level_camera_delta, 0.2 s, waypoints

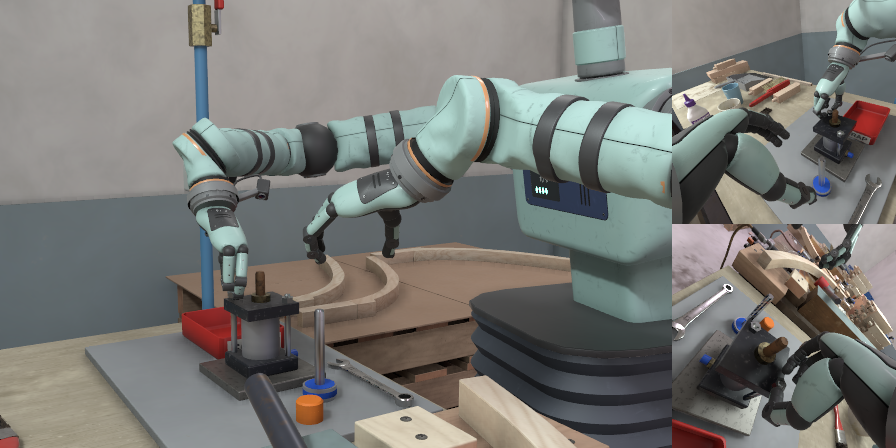R -130 232 911, 0 100 1, 32 1 -95, 11, tips 14 23 91, 15 56 92, 6 37 62. L 19 146 779, -7 82 57, 99 0 11, 60, tips 12 -3 105, 20 -75 105, 6 -76 105. Base. Camera 346, 0 15 99, 100 0 0

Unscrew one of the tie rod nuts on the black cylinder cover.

R500499500499552500499t500500500i500500500m500500500 L500500500500500500501t500500500i500500500m500500500 B500500500
